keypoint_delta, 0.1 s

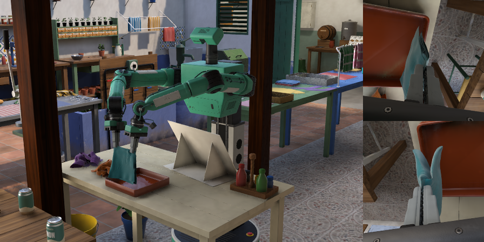R -330 667 2235, 2 96 -28, 66 20 72, 2. L -237 669 2151, -18 98 -10, -66 -19 -73, 3. Base. Camera 887, 0 24 97, 100 1 0

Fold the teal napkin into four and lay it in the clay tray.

R500500500503501503497499497 L500500500503500504497499497 B500500500
